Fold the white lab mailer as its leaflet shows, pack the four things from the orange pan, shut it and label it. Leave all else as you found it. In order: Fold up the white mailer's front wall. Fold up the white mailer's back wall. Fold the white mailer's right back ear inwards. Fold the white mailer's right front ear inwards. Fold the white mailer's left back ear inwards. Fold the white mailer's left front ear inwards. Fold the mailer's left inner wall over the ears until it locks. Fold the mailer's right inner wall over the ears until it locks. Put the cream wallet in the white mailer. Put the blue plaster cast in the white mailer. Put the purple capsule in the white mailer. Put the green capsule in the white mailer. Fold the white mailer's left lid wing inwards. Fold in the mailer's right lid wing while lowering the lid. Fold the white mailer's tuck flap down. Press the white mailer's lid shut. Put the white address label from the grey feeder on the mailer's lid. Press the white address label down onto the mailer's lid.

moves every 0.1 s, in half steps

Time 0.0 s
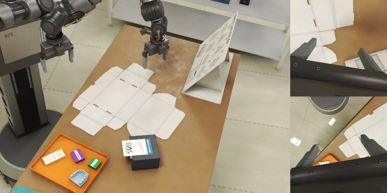C546 R429762542500600500580500560110e384680499 L534786584500600500580500560110e509689635

hold
R500496500 L500494500
R500482500e500484500 L500482500e500484500
R498466500e500466500 L500466500e500466500
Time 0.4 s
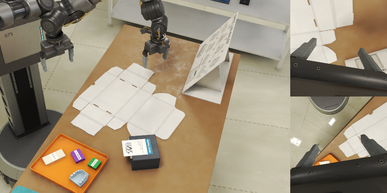C546 R429760542500600500580500560110e384679499 L534783584500600500580500560110e508688635

R498450500e498452500 L498450500e500452500
R498446500e496450502 L498446500e498450500
R500448500e496452502 L498448500e498452500
R500452500e498454502 L500452500e498454500
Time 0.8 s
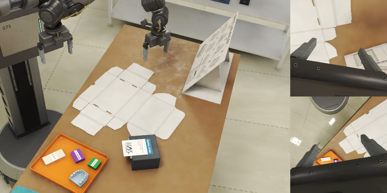C546 R428749542500600500580500560110e383669499 L533773584500600500580500560110e508678635

R500458500e500458500 L500458500e500458500
R500462500e502460498 L500460500e502460500
R500460500e502458498 L500460500e502458500
R500466500e504460496 L500466500e504460498
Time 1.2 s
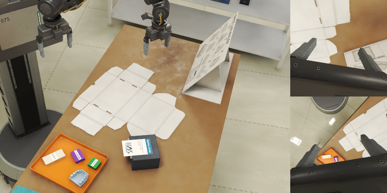C546 R429741542500600500580500560110e383660499 L534764584500600500580500560110e508669636

R500478500e504474496 L500478500e504472498
hold
hold
hold
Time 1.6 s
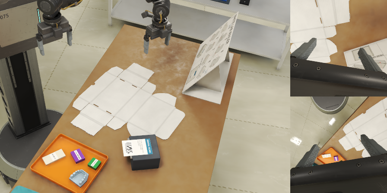C546 R429740542500600500580500560110e384657499 L534763584500600500580500560110e509666635

hold
L498498500
R498504492500508500497
R500522468500534498500
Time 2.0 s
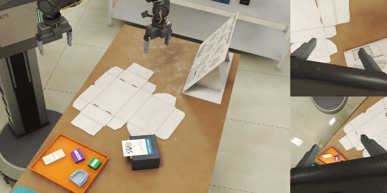C546 R428740541500600500583500556107e384657499 L534763584500600500580500560110e509666635

R501542442500562498500
R501554426500576496496e490532448
R501554424500578496493e484522458
R499552428498578496500e484524458
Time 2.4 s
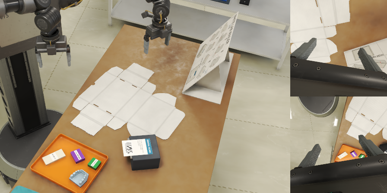C546 R429751527502600499600498507100e382663489 L534763583500600500580500560110e509666635

R499552430498580496497e488536454
R501552428498580496500
R501554426500578496496
R501554424500578496500
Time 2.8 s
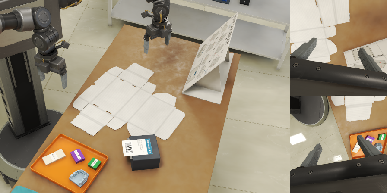C546 R429762512503600497588496453093e380672480 L534763584500600500580500560110e509666635

R501552426498578496497
R501552428498580496500
R499548436498572496500
R498530458498546498500
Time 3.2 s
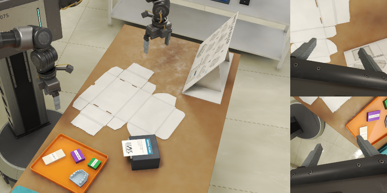C546 R429772498503600494552493415090e378682472 L534763584500600500580500560110e509666635

hold
R500500500
hold
hold
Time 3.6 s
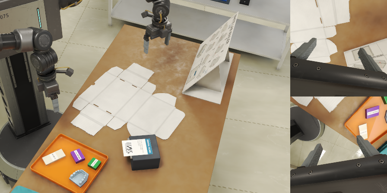C546 R429773498503600494550493414090e378683471 L534763584500600500580500560110e509666635

hold
hold
L500500502
R500498500 L504498506496502500500
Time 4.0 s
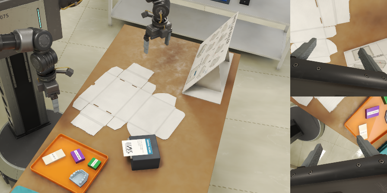C546 R429773498503600494550493414090e378683471 L534763584500600500580500560110e509666635

L508498510494506502500
L512498512490508502500
L514498516488510502500
L514500520484514502500
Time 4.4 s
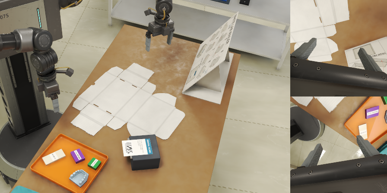C546 R429773497503600494550493414090e378683471 L536762587499600492584505555110e509668642

L516502522482518504500
L516506522478522504500e503548570
L516512520474524502500e503560574
L512520516470528500500e503572576
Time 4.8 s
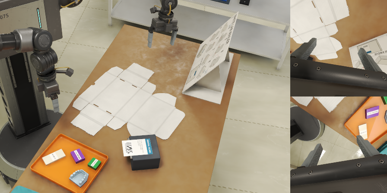C546 R429773498503600494550493414090e378683471 L539764591494597476591515539110e509677656

L510524508468534500500e503580570
L504530496464538498500e505592560
L498536482460542496500e505606556
L492540466456544492500e508616538
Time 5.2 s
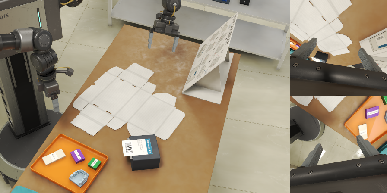C546 R429772498503600494550493414090e378683471 L540771589486588454598519508110e510696669

L486542446454550488500e512624524
L479540426450554484500e516630500
L467536404448558480500e520634478
L457528382444560476500e520630456
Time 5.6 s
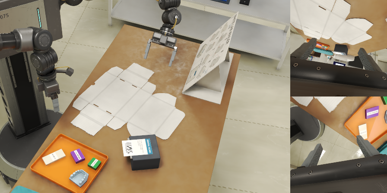C546 R429772498504600494550493414090e378683471 L535778573474570434594502465110e513722670

L447520368442562471500e523622432
L435510353438564467500e525610410
L421500343438564467500e525594388
L411496347444560470500e523572376
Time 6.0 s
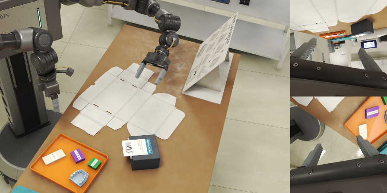C546 R429772498503600494550493414090e378683471 L521780543454547425567463435110e518745652

L405492361454556472500e521546372
L403492375462552476500e517522372
L403490389468548478500e517500374
L407488401474546476500e511482380
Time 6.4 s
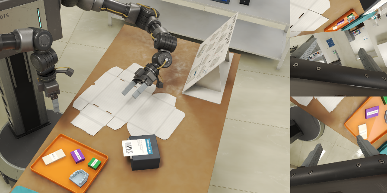C546 R429772497503600494550493414090e378683471 L501779518435538435533437430110e522751626

L411486411476546474500e507470380
L417484421478544472500e503458386
L425486431478542472500e499448394
L431484439480540470500e495440400
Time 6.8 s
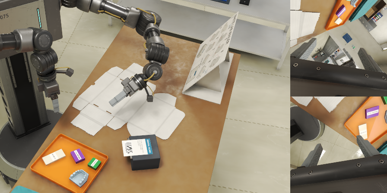C546 R429772497503600494550493414090e378683471 L485776502425543451497423437110e523743602

L442484449482536470500e491438410
L452484458484534470500e485438420
L464486464484532470500e483432430
L472488470488528472500e481436438
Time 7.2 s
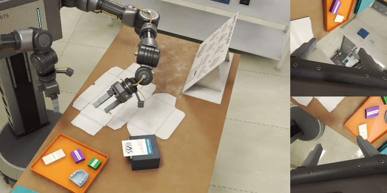C546 R429772497503600494550493414090e378683471 L476773494425555463467420450110e520730585

L480486476488524474500e482440450
L486488482490520478500e484448460
L490488484492518480500e480450466
L494492486494516482500
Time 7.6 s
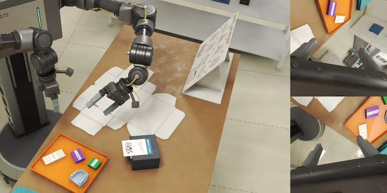C546 R429773498503600494550493414090e378682471 L473771490429564470448424461110e516718576

L496492490496512486500
L500492494496508490500
L500496498498504494500
hold
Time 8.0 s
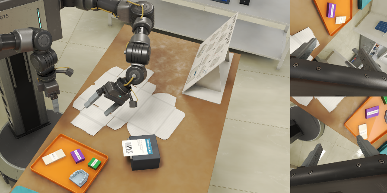C546 R429772498503600494550493414090e378683471 L473769488432568472441427465110e514714573

L500500500
hold
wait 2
B499500503
B497500513
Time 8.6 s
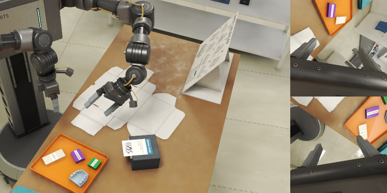C546 R429772498503600494550493414090e378683471 L473770489432568472441427465110e514714573

B494500528
L502498504 B491500544
R502498506500500500500 B488499558
L504498506 B486499568
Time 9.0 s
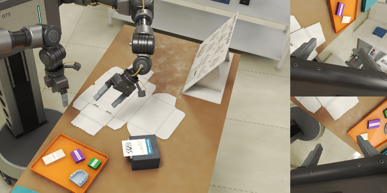C546 R437773507504600495560493420090e390683475 L482770503435568465446427459110e514714592

R502498504 B484499574
B484499575
B484499575
R498500500 B485499570
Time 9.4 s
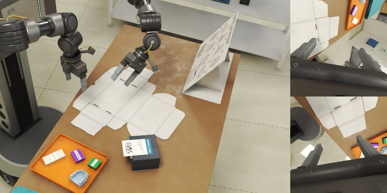C546 R450772529505600495575493434090e410683487 L495770534444568452456427448110e507714627

B486499562
B489499549
R498500496 L498500496 B492500536
B496500519
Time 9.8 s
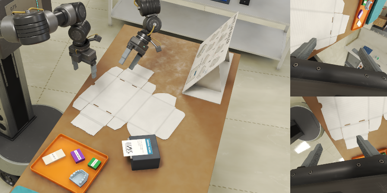C546 R456772546506600496584493447090e423683498 L499769558452568444464427442110e497714651

L498500494
R500502494
L500500496
L500500500
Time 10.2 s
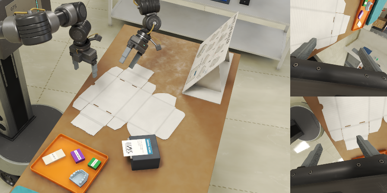C546 R456773546506600496585493447090e424683499 L500770558453568444464427442110e496714652

hold
hold
hold
hold
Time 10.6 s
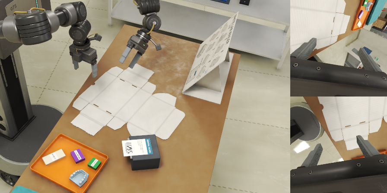C546 R456773546506600496585493447090e424683499 L499769559453568444464427442110e496714652

R506528512e512504520 L494528488500500500478
R510558526e524516534 L486558476500500500460
R514576534 L482578470500500500460
R516576532 L486576470500500500460
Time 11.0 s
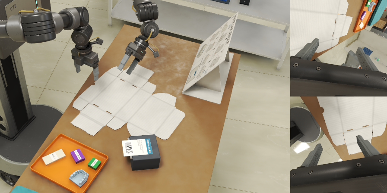C546 R458782550506600496585493447090e428686504 L497779555453568444464427442091e496720649

R516574530 L486574470500500500460
R514572530 L482572470500500500460
R514572532 L482572470500500498460
R514574534 L484574470500500498460
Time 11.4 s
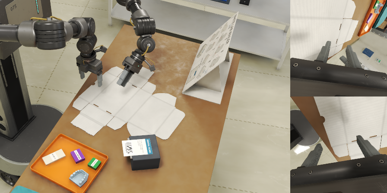C546 R461797556506600496585493447090e434698511 L494794549452568444464427442033e495729642

R514574532 L484572470500498500467
R512568528 L484570472500498500500
R508542518 L490544482
R502516508
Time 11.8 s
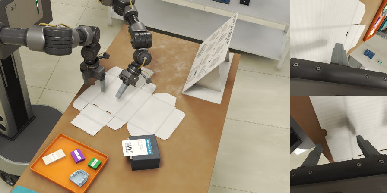C546 R464810562505600496585493447090e438709517 L491807543453568444464427442000e493737635

hold
hold
hold
R502500500
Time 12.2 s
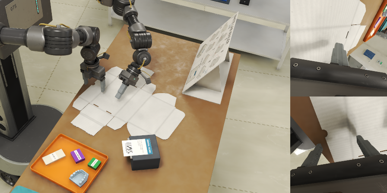C546 R463810562506600496585493447090e438709517 L491807543453568444464427442000e493737635

R500500500500500500493 L500502498
R498506502 L498510498
R496512502500500500487 L496522496
R496518502 L496528496
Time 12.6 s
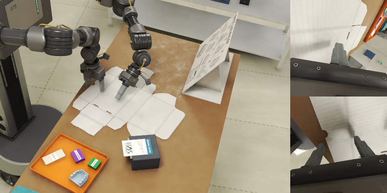C546 R463811563506600496585493447077e438710518 L491809543453568444464427442000e493738635

R498518500500500500493 L494530494
R496516500 L494530494
R498514500 L496528496
R504510498 L496524498
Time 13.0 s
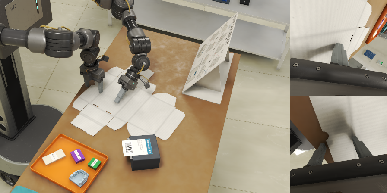C546 R463814563506600496585493447070e438713518 L491813542453567443464426443000e491741633

R514506492
R520506488
R524504484
R518500488498500496500
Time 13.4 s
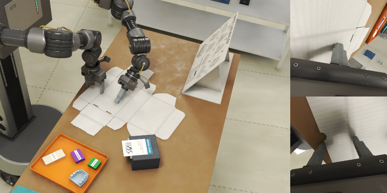C546 R464815562504600497585495448072e438713517 L491813542453567443464426443000e491741633

R514496490496502494500
R512490492494502490500 L496522500
R512486492494502490500
R510482492494500488500
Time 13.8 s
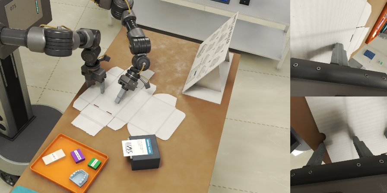C546 R465813562508600495585490448072e438712518 L491813542453567442464426443000e491742633

R510478492492500486500
R512474492490500484500
R514472490488500482494
R516470490486500480500e500464526
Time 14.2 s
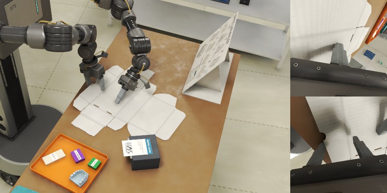C546 R465809561517598489583480449072e438707520 L491813541453567442464426443000e491742633

R518468488484502476480
R516470490484502474500
R516474490486500476469
R524480484490500484500
